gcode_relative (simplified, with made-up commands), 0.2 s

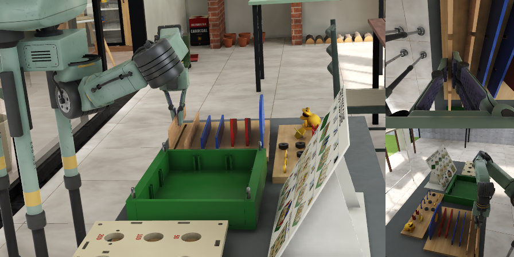R 455 164 86, 0 0 -100, 100 6 0, 5. Base. Camera 876 -1640 611, -20 94 -29, 98 18 -7

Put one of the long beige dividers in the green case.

G91 G1 X9.1 Y-19.3 Z7.7 A-0.1 B0.0 C-0.5 S0.0
